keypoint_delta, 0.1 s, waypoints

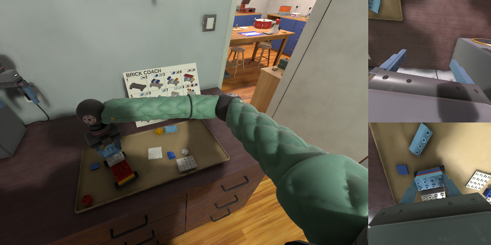R -309 527 412, 0 100 0, 78 0 62, 62. L -651 346 507, 0 100 0, -98 0 -21, 110. Camera 607, 0 66 75, 100 -1 0

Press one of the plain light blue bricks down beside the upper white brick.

R501509500508500505492500493 L501499500499501500499501500
